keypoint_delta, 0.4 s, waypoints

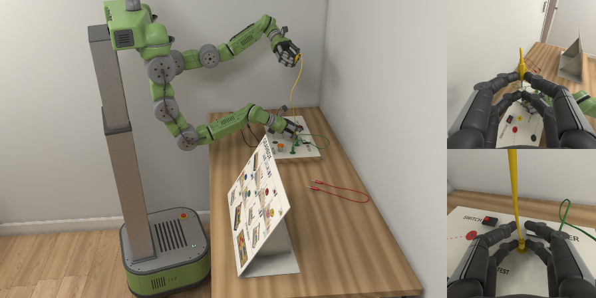R 295 907 1648, 81 53 26, 29 1 -96, 9, tips 18 -13 147, 18 13 147, -18 12 146, -18 -12 146. L 282 600 1728, 40 47 -78, -89 0 -46, 6, tips 19 10 146, 18 -11 146, -18 -5 146, -18 6 145. Base. Camera 980, -2 51 86, 100 5 0

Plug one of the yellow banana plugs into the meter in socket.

R499500500495499519506500481t500490500i500510500m500510500r500490499 L501514500504500502494500497t500488495i499516494m500514493r500486493 B500500500
